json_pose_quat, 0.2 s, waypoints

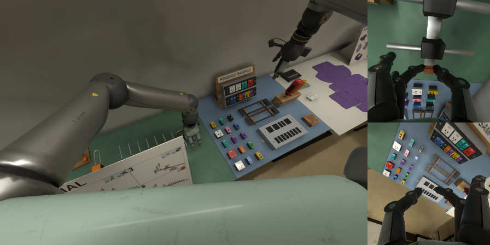R 631 -480 415, 0 0 -100, 86 -51 0, 27, tips 0 -23 145, 23 93 137, 0 21 146, -23 102 129. L 479 -71 109, 5 -6 -100, 93 37 3, 14, tips 0 17 145, 23 -74 146, 0 -15 146, -23 -74 147. Base. Camera 125 -8 847, 52 -3 -85, -7 -100 0
{"right": {"position": [0.631, -0.480, 0.415], "rotation": [0.001, 0.868, 0.497, -0.001], "gripper": 0.027, "thumb": [0.000, -0.023, 0.145], "index": [0.023, 0.093, 0.137], "middle": [0.000, 0.021, 0.146], "ring": [-0.023, 0.102, 0.129]}, "left": {"position": [0.479, -0.071, 0.109], "rotation": [0.038, 0.559, 0.828, -0.010], "gripper": 0.014, "thumb": [0.000, 0.017, 0.145], "index": [0.023, -0.074, 0.146], "middle": [0.000, -0.015, 0.146], "ring": [-0.023, -0.074, 0.147]}, "base": [0.000, 0.000, 0.000]}

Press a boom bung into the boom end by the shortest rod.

{"right": {"index": [0.023, 0.097, 0.133], "middle": [0.000, 0.021, 0.147]}, "left": {"position": [0.478, -0.068, 0.109], "gripper": 0.000, "thumb": [0.000, 0.001, 0.138], "index": [0.023, -0.076, 0.146], "middle": [0.000, 0.010, 0.134], "ring": [-0.023, -0.076, 0.146]}}
